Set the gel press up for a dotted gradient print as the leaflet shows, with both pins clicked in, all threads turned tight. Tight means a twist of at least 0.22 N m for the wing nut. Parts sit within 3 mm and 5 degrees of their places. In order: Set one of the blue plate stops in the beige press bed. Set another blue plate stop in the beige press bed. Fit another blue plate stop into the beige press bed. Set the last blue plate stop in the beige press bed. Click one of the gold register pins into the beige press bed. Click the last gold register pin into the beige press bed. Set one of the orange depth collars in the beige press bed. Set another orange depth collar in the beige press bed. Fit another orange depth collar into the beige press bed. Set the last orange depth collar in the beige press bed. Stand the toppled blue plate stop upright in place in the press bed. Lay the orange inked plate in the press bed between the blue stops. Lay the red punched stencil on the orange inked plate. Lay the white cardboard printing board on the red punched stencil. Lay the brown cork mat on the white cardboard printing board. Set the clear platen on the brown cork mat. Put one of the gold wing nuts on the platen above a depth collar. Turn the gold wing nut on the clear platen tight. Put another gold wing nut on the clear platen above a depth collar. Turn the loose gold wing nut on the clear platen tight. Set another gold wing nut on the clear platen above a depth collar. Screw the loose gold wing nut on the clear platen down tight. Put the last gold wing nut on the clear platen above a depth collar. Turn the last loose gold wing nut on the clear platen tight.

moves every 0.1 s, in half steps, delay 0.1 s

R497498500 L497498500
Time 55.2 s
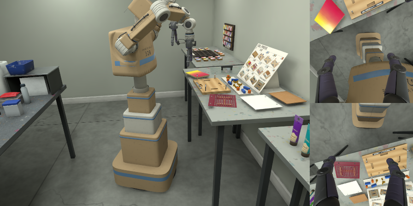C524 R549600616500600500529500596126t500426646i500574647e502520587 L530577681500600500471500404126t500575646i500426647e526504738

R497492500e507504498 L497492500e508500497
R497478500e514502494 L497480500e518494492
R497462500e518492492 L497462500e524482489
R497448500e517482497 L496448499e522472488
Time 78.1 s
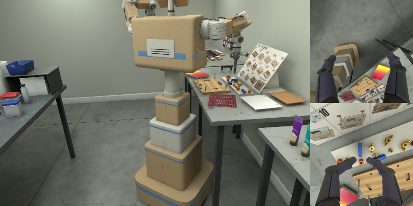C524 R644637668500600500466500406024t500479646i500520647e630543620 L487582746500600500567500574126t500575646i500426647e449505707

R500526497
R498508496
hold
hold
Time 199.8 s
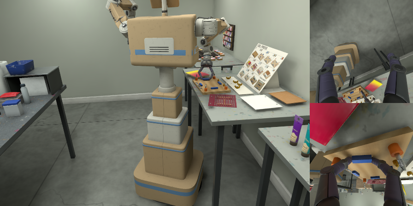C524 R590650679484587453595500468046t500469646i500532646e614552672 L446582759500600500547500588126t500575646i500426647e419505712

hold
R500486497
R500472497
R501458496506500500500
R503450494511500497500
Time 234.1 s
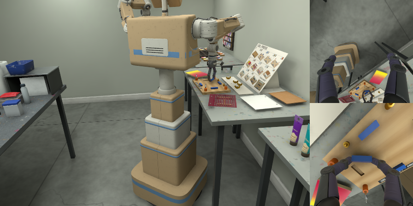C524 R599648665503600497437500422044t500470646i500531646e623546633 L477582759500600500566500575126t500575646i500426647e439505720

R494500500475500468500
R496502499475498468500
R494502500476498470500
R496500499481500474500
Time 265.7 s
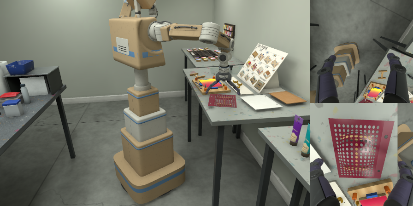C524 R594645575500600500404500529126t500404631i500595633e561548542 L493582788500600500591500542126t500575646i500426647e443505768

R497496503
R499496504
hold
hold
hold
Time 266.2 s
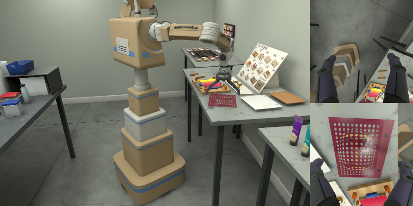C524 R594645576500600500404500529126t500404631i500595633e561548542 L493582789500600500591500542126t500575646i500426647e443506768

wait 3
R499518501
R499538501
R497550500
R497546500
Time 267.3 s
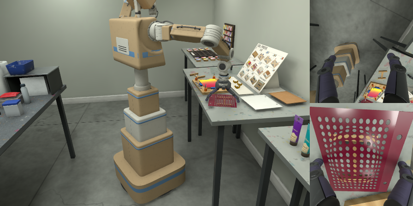C524 R594659576500600500404500529126t500404631i500595633e565552546 L493582789500600500591500542126t500575646i500426647e443506768

hold
hold
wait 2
Rt500504504i500495503
hold
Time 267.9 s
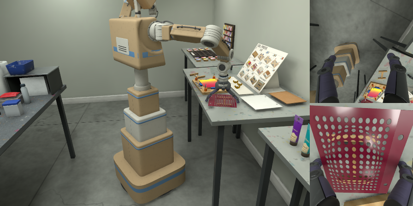C524 R594659576500600500404500529126t500404631i500595633e565552547 L493582789500600500591500542126t500575646i500426647e443506768

Rt500505504i500495503
Ri500496503
Rt500509505i500489506
Rt500526512i500460514
Rt500544514i500432511
Rt500546513i500429509
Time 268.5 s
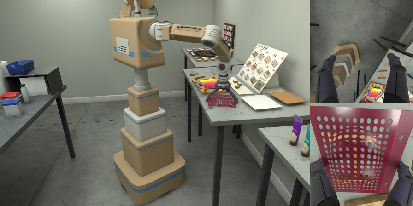C524 R594659576500600500404500529126t500410635i500590636e565552547 L493582789500600500591500542126t500575646i500426647e443505768

hold
Rt500546512i500431508
Rt500546512i500429507
Ri500430508
Rt500545512i500432508
R499498499t500542512i500437509
R499492499t500546513i500431508
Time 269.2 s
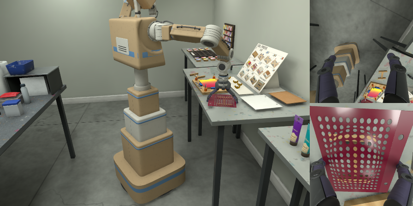C524 R594658576500600500404500529126t500412636i500587637e565552546 L493582789500600500591500542126t500575646i500426647e443506768

R499488499t500549512i500426506
R499484501t500550513i500425506
R499484501t500550512
hold
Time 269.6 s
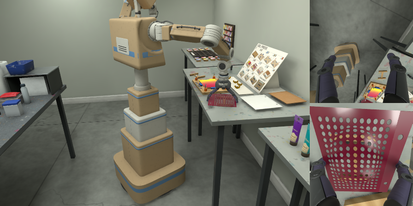C524 R594657576500600500404500529126t500412636i500587637e564552546 L493582789500600500591500542126t500575646i500426647e443506768

R497494500t500545512i500431508
Rt500541512i500437510
Rt500542512i500435509
Rt500549512i500426506
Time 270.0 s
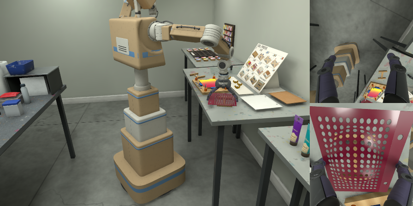C524 R594656576500600500404500529126t500411636i500587637e564551545 L493582789500600500591500542126t500575646i500426647e443506768

Rt500550512i500425505
hold
Rt500549512i500426506
Rt500546512i500430508
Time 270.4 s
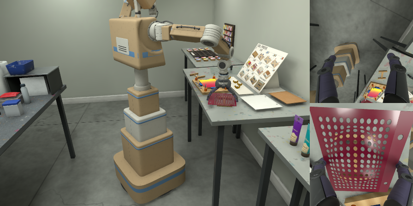C524 R594656576500600500404500529126t500412636i500587637e564551545 L493582789500600500591500542126t500575646i500426647e443506768

hold
Rt500549512i500426506
Rt500550512i500425505
hold
Rt500548512i500427507
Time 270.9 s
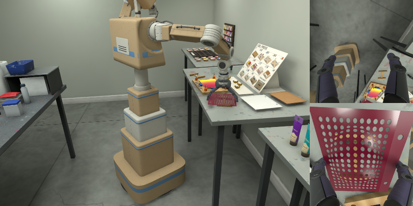C524 R594656576500600500404500529126t500412637i500587637e564551545 L493582789500600500591500542126t500575646i500426647e443506768

Rt500545512i500432508
hold
Rt500549512i500426506
Ri500425505
hold
Rt500548512i500427507
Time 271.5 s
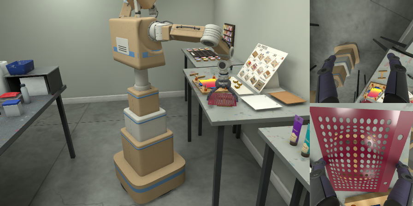C524 R594656576500600500404500529126t500412636i500587637e564551545 L493582789500600500591500542126t500575646i500426647e443506768

Rt500544512i500432508
hold
Rt500549512i500426506
Ri500425505
hold
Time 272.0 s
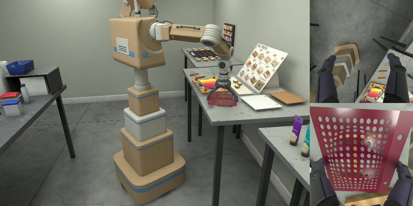C524 R594656576500600500404500529126t500411636i500587637e564551545 L493582789500600500591500542126t500575646i500426647e443506768

R497492500t500547512i500428507
R499482499t500544512i500433508
R499468499
R497452500t500548512i500426506
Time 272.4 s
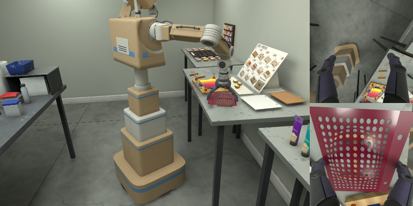C524 R594655576500600500404500529126t500412636i500587637e564551545 L493582789500600500591500542126t500575646i500426647e443506768

R497438500t500550512i500425505
R497424503499498501500
R495426509499488501500t500547512i500427507
R491436519500474500500t500544512i500432508
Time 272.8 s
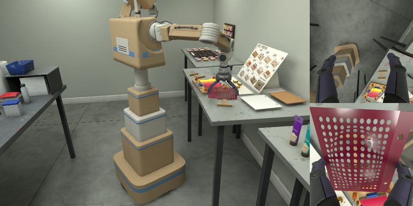C524 R594643576500600500404500528126t500412637i500587637e561548541 L493582788500600500591500542126t500575646i500426647e443506768

R488454527500466500500
R487472532500462500500t500549512i500426506
R487484532500460500500t500550512i500425505
R487492529499462501500
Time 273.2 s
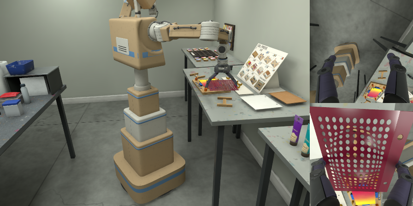C524 R592633581500600501400500507126t500411636i500587637e561545542 L493582789500600500591500542126t500575646i500426647e443506768

R486496530499462501500t500547512i500428507
R487498532500460500500t500544512i500432508
R488498530501462499500
R487496532500462500500t500548512i500426506
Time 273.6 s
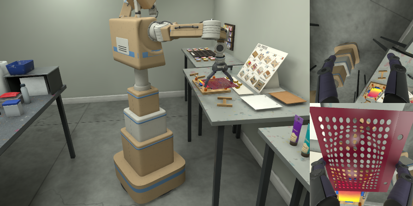C524 R590633587500600500402500479126t500412636i500587637e564544545 L493582789500600500591500542126t500575646i500426647e443506768

R486496530500462500500t500550512i500425505
R487496529501462501500
R488498530501460501500t500547512i500428507
R488498530500462500500t500544512i500433508
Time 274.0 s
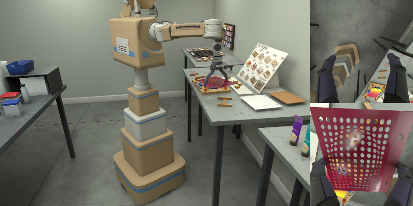C524 R588633594500600500412500453126t500412637i500587637e567544549 L493582789500600500591500542126t500575646i500426647e443505768

R487498529501462499500
R487496529501462499500t500548512i500426506
R487496529500462500500t500550512i500425505
R487496532500462500500
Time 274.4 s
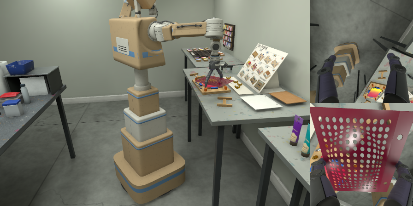C524 R586633600500600501428500430126t500411636i500586637e569543553 L493582789500600500591500542126t500575646i500426647e443506768

R487498532500462500500t500547512i500428507
R488498530500462500500t500544512i500433508
R487496529500462500500t500543512
R487496529501462499500t500548512i500427506e511492532
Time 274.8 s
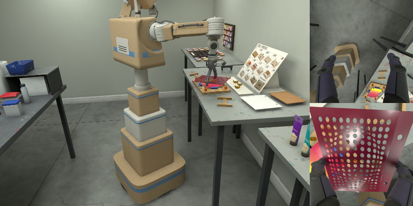C524 R583633607500600500450500414126t500411636i500586637e572543559 L493582789500600500591500542126t500575646i500426647e443505768

R487496529501462499500t500550512i500425505e511492529
R488496530501460501500e511494532
R487498529501462501500t500547512i500428506e510496534
R487498529500462500500t500544512i500432508
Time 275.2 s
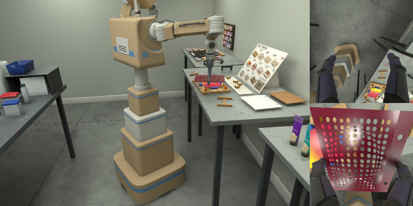C524 R581633613500600500476500403126t500412636i500587637e574541565 L493582789500600500591500542126t500575646i500426647e443505768

R487496529500462500500i500433508
R487498529500462500500t500549513i500427506
R488498530501460499500t500550512i500425505
R488496530501460499500t500549512i500426505
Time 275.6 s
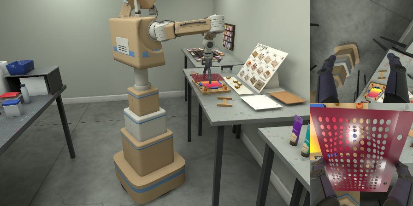C524 R579633619500600500503500400126t500411636i500586637e576541571 L493582789500600500591500542126t500575646i500426647e443505768

R488496530500462500500t500547512i500430507
R487498529500462500500t500543512i500435509
R487498529500462500500
R488496527500462500500t500548512i500427506
